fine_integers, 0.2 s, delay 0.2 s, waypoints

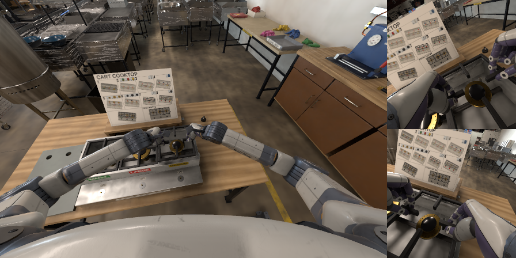R 507 28 954, -8 44 -89, 99 17 0, 0, tips 15 38 124, 17 56 125, 7 45 62, -10 42 56, -22 42 51. L 485 159 955, 5 -22 -97, -99 -17 -1, 0, tips 15 -37 124, 16 -55 125, 7 -45 63, -10 -42 56, -22 -42 51. Base. Head 0 52. Camera 127 0 1524, 62 0 -79, 0 -100 0
50726,2788,95422,-17761,-21084,-4184,0,1525,3782,12448,1681,5634,12548,656,4477,6236,-1004,4215,5612,-2190,4196,5094,48456,15893,95485,22868,-19241,2682,0,1491,-3687,12402,1625,-5546,12511,657,-4489,6293,-972,-4250,5597,-2195,-4173,5053,0,0,0,-14,9071

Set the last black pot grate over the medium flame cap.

50536,2754,94504,-17716,-21046,-4145,0,1927,6673,11148,2089,2979,11175,655,4476,6223,-1054,4167,5678,-2124,4106,5143,48367,15787,94588,22873,-19273,2631,64,1962,-6450,11197,2115,-3003,11238,654,-4492,6285,-981,-4266,5585,-2138,-4092,5108,-6,26,1,-20,9070
